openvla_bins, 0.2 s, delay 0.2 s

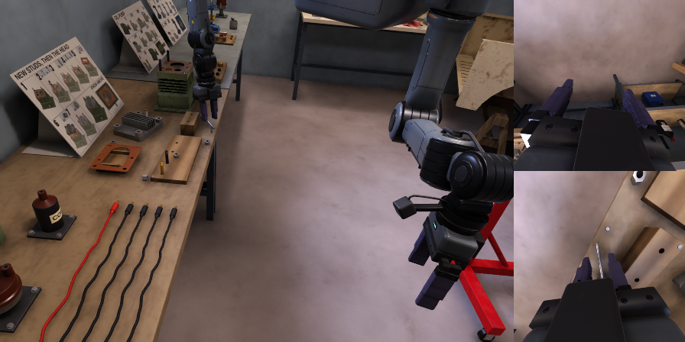R -183 -211 1402, 3 89 45, -80 29 -53, 33. L 285 184 622, -19 84 50, -25 45 -86, 94. Base. Camera 673, 8 -82 -57

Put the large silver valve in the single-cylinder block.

128 132 131 128 128 128 56 128 128 128 128 128 128 255 128 128 128
